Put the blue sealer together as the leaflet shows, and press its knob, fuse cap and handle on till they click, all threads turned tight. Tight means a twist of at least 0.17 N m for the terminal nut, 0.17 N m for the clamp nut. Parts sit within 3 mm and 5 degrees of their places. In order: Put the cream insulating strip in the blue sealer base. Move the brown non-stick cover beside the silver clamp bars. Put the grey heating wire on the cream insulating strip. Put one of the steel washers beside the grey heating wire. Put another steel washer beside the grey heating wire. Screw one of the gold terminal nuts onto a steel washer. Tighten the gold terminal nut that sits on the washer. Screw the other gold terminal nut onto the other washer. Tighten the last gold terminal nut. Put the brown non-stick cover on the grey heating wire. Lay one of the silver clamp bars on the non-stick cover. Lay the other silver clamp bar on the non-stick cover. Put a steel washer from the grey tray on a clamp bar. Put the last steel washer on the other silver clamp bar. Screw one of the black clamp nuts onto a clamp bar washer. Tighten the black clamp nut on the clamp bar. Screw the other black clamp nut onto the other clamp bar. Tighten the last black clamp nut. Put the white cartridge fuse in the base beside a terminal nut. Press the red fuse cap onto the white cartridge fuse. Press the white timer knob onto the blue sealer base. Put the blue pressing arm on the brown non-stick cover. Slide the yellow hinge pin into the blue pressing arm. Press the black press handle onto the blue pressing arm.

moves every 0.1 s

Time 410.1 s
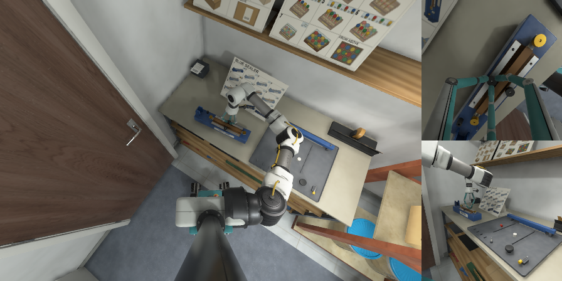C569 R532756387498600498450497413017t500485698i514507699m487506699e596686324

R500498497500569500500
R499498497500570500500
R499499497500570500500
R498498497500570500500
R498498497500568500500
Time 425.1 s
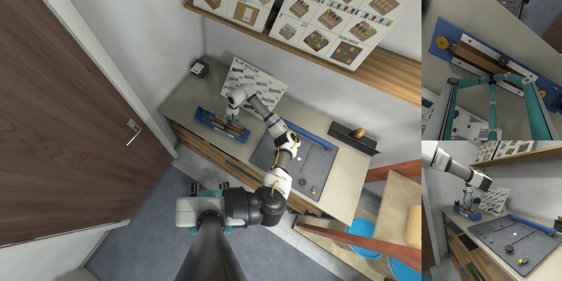C568 R532755387498600503415497552012t500489697i514503698m491509698e595693322

hold
R498502498500504500500t500508498i483495494m513489494
Rt500497501i495502499m500496499
Rt500490502i504508501m491501501
Rt500488503i506509502m489502502
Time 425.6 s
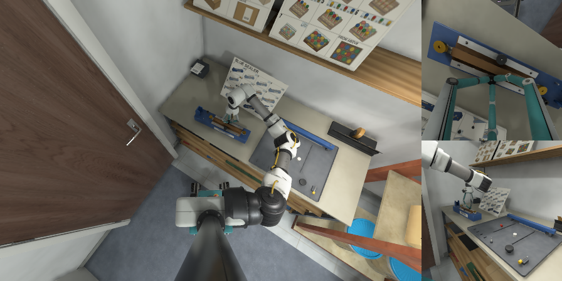C568 R532755387498600503417497556013t500488697i512505698m489508698e595693322

Rt500487503i509508502m488504502
Ri504502501m496502501
Rt500499500
Rt500502500
R499494499
R500483498
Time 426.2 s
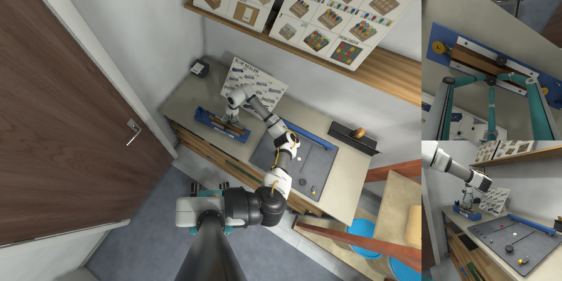C568 R532756387498600503418497556033t500477700i519511700m480511700e595694322

R499479499
R499484499
hold
R499497499i499500500
hold
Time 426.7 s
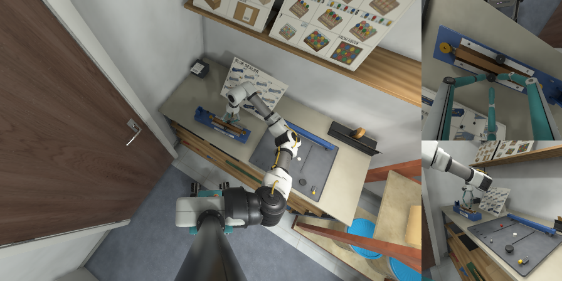C568 R532751387498600503418497556032t500477700i519511700m480511700e595692323

hold
R507493493t500506500i495497500m505497500
R516489485
R532490472t500506500i495497500m505497500
R544495462499499500500t500502499i498499499m503499499
R552500455t500506498i493496497m508496497
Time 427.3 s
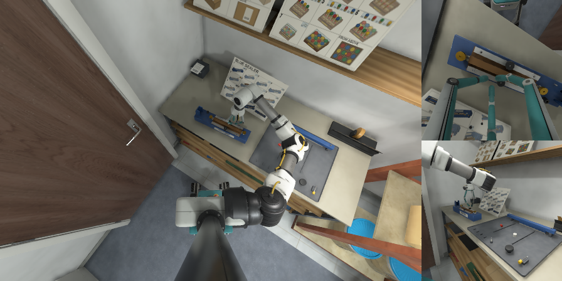C568 R541748379498600503417497556019t500484700i514508699m486508700e605691316

R554502452499498499500t500502500i498499500m502499500
R553503450t500502499i497498499m503498499
R552504449499498499500t500505498i493496498m507496498
R551505449t500499501i501501501m499500501
R551506449i504502502
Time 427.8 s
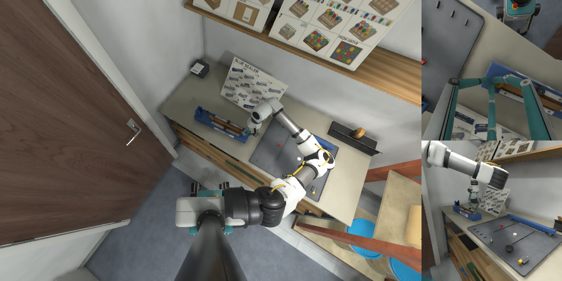C568 R564750358499600502416498554004t500490698i506504697m493504698e626685293

R550506448498499500500m495503502
R550506447498498500500
R549506447
R548506446499498499500
R547506446
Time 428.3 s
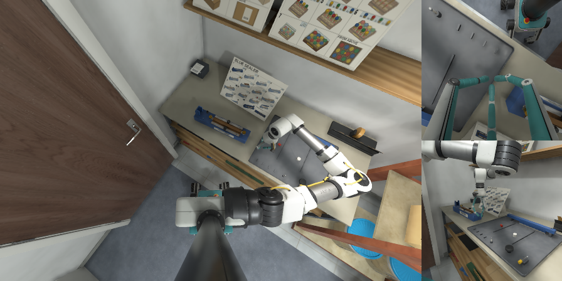C568 R585753336499600501415499553014t500486700i512507699m488507700e640667267

R546506444
R545506444499499500500e503428449
R545505443499498500500
R544505443
R544505443
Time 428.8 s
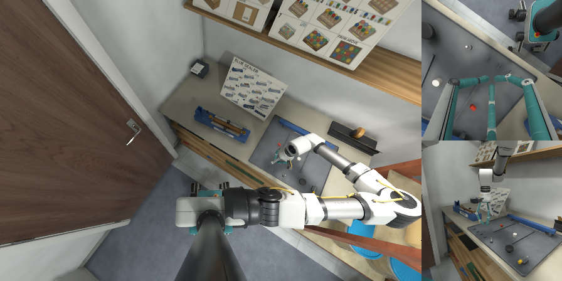C568 R605756312500600500414500550014t500486700i512507699m488507700e641636246

R541506446500499499500
R536506452500499499500
R526509465
R516511478499499500500
R507511489
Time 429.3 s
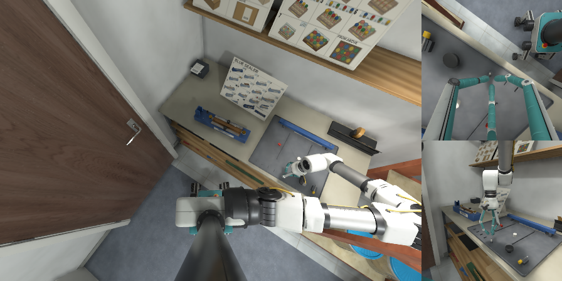C568 R620760294500600500413500549014t500486700i512507699m488507700e636621237

R502508496
R499504498
hold
hold
hold
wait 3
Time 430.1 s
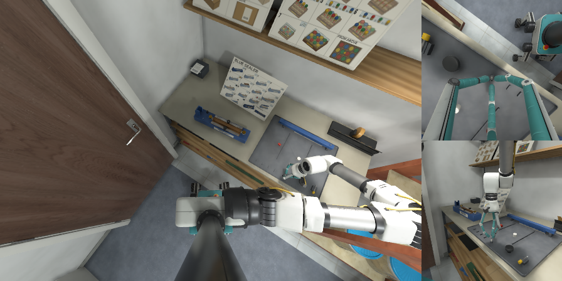C568 R620762293500600499413501549014t500486700i512507699m488507700e637622237

hold
hold
R498499501
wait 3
R499506501
R499512502501501500500
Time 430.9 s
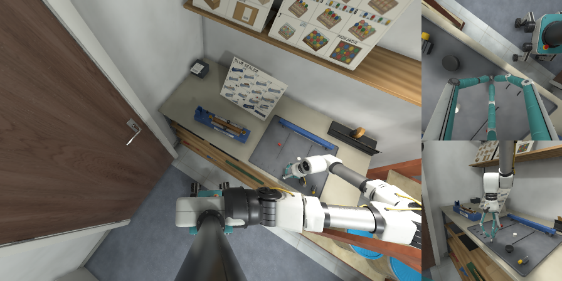C568 R620763294500600499413501549014t500486700i512507699m488507700e637623238

R499514502
R499511501
R498507500500500500500
R498504499
R499502499
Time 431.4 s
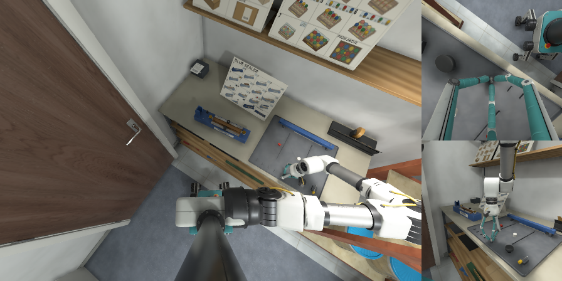C568 R620768294500600500413500550014t500486700i512507699m488507700e638627240

hold
hold
Rt500503500i498499500m502498500
Rt500506500i496498500m504497500
Rm504497500
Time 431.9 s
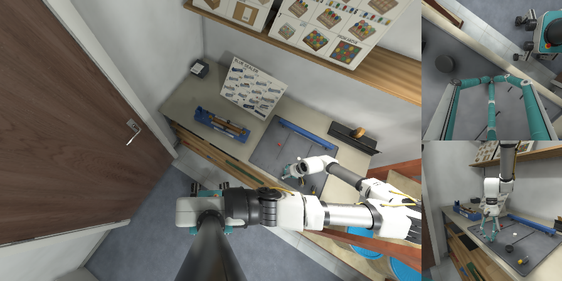C568 R620768294500600500413500550007t500491700i509506699m491505700e638627240

Rt500506500i496498500m505498500
Rt500506500i496497500m505498500
Rt500501500i500499500m501500500
Rt500504498i494496497m506496497
Rt500508496i489494495m511493495
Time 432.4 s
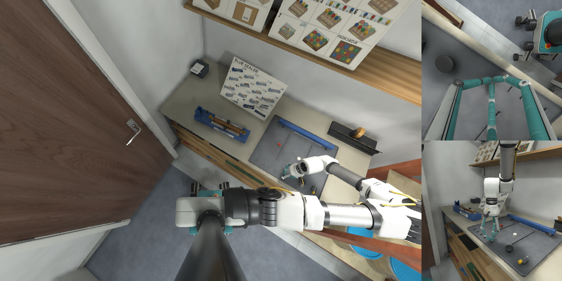C568 R620768294500600500413500550002t500494700i508504699m493504700e638627240

R498498500t500512495i485492493m514491493
R498495500m514492494
R498490500t500510496m514493494
R499482499
R499476499e495487487
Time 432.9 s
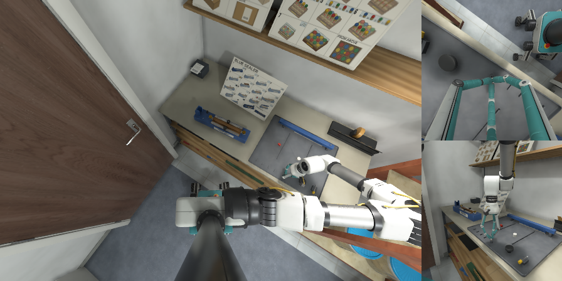C568 R620764294500600500413500549000t500495699i507504699m494503699e638625239

R498480499
R498488499
hold
hold
Rt500509497m515494494
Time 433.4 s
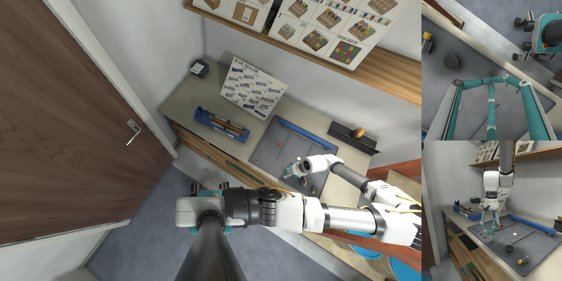C568 R620761294500600500413500550000t500495699i507504699m494503699e637622236

hold
R499498500t500504498i492496497m508497497
R499496500t500500499i499500500m500499500
R499498500t500499500i501500500m499500500
R498503499t500499500i501501500m499501500
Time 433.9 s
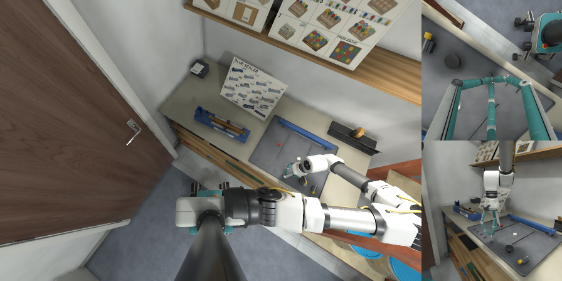C568 R620761294500600500413500550004t500494699i509505700m492504700e637622236

R498507499t500498500i502501500m498501500
R499507499t500497500i502501500m498501500
R499504500t500494501i504502500m496502500
Ri502501500m497502500
hold
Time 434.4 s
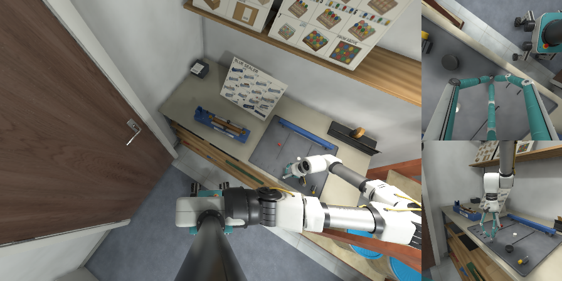C568 R620763294500600500413500550014t500487700i512507700m488506700e637624237

Rt500499500
Rt500499500
hold
hold
hold
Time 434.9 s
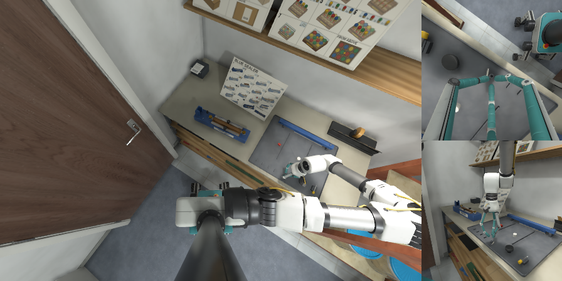C568 R620763294500600500413500550015t500486700i512507700m488506700e637624237

hold
hold
R500505496
R501510493
R501513492
R500512494
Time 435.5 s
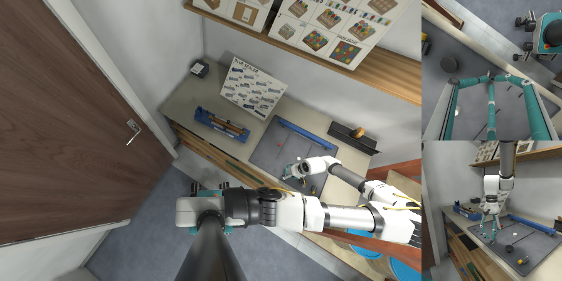C568 R621765293500600500413500550015t500486700i512507700m488506700e638625238

R498508497
R498505499
hold
hold
hold
Rt500506500i496497500m505498500
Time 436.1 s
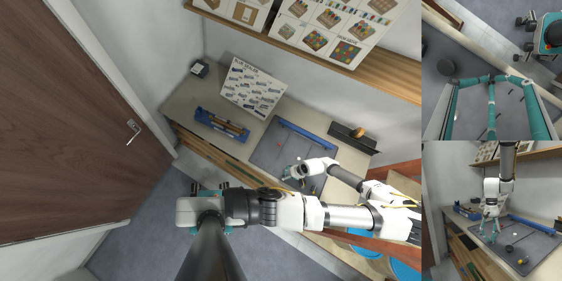C568 R621769292500600500413500550015t500486700i512507700m488506700e638626239

hold
Rt500506500i495498500m505497500
Rt500506500i495498500m505497500
Rt500505500i495498500m505497500
Ri496497500
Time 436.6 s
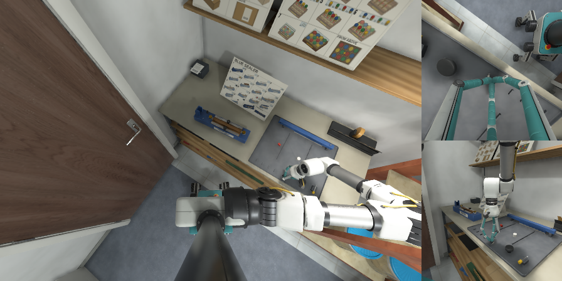C568 R621768292500600500413500550000t500495700i506504700m494504701e638626239

R499497500t500506498i494496498m507496497
R499493500t500507497i493495497m508495496
R498486500i494496497m507495497
R498478499i493496497m508495497
R498477499
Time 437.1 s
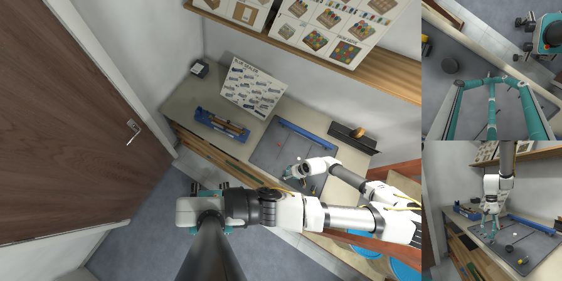C568 R621764292500600500413500550000t500496700i505504700m495503700e637623237

R499484499
hold
Ri494496497m507496497
hold
hold
R498497499t500504498i495497497m506496497
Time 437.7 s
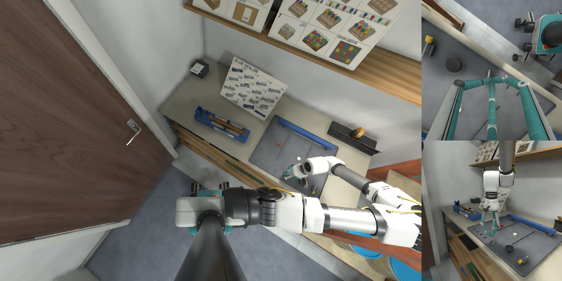C568 R621761292500600500413500550000t500496700i505504700m495504700e636621236

R498496500500501500500t500498499i500499499m500500498
R498500500t500492499i505502499m494503499
R498505500t500490500i507503500m492504500
R499507499t500493501m494503501
R499506499
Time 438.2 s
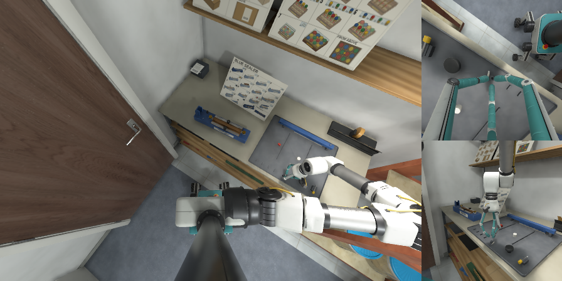C568 R621762292500600500414500550014t500486699i512506699m488507700e636621236

hold
Rt500501500
R499499500
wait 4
R498505499
R497511498
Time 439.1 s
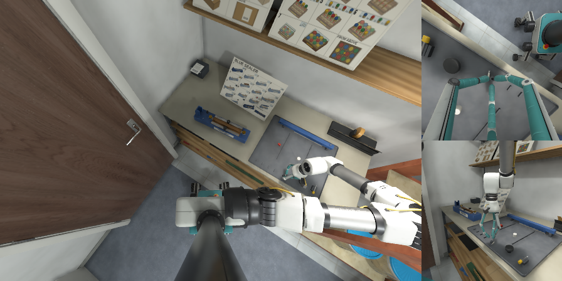C568 R621763292500600500414500550015t500486700i512507699m488507700e637622237

R497514497
R498512498
R499507499
R498504499
hold
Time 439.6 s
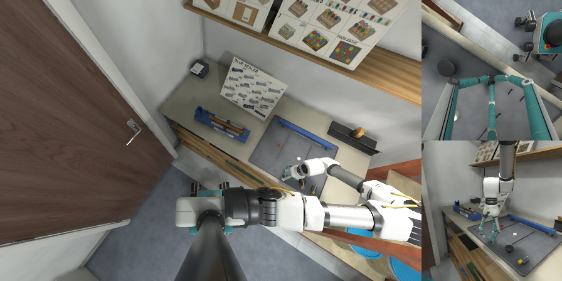C568 R620768292500600500414500550015t500486700i512507699m488507700e638625239

hold
hold
Rt500503500i498499500m503498500
R499499500t500506500i496498500m505497500
Ri496498500m505497500
Rt500506500i496498500m505497500
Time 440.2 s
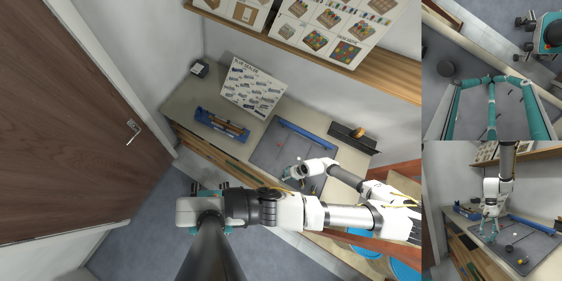C568 R620768292500600500414500550006t500492700i509505699m492505700e638626239

Rt500506500i496498500m505497500
Ri496498500m505497500
Ri496498500
R498495499t500504499i498499499m504497498
R498490499t500507497i494496497m508495496
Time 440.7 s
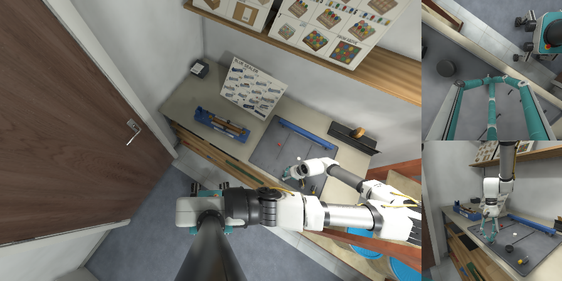C568 R620768292500600500414500550000t500495701i506504700m495504701e638625239

R498481499
R499476499m508494497
R499480499
hold
R498496500
